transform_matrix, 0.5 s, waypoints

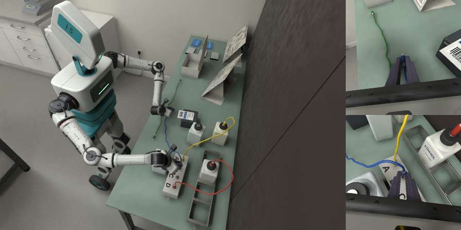R 687 -145 128, 31 48 -82, 84 -54 0, 14. L 457 332 20, 17 75 -63, 97 -23 -1, 15. Base. Camera 807 -699 1217, -20 62 -76, 93 36 5
right matrix: 0.442 0.842 0.309 0.687 0.693 -0.539 0.480 -0.145 0.570 0.002 -0.821 0.128; gripper: 0.014
left matrix: 0.149 0.973 0.175 0.457 0.614 -0.230 0.755 0.332 0.775 -0.005 -0.632 0.020; gripper: 0.015
base: 0.000 0.000 0.000

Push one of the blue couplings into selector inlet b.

right matrix: 0.441 0.842 0.311 0.688 0.688 -0.540 0.486 -0.146 0.577 0.000 -0.817 0.103; gripper: 0.000
left matrix: 0.149 0.973 0.175 0.458 0.615 -0.230 0.755 0.332 0.775 -0.004 -0.632 0.020; gripper: 0.000
